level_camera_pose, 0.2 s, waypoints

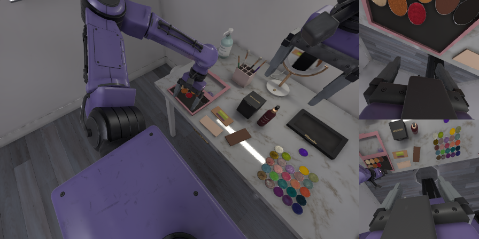R 243 227 219, 0 100 0, 62 0 -78, 94. L 21 529 400, -36 89 -28, 77 11 -63, 94. Camera 600, 0 87 49, 100 0 0
R561557305500600500562500422094 L505632350464589472577511437094

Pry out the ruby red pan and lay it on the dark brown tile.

L511633357481597483589510456094
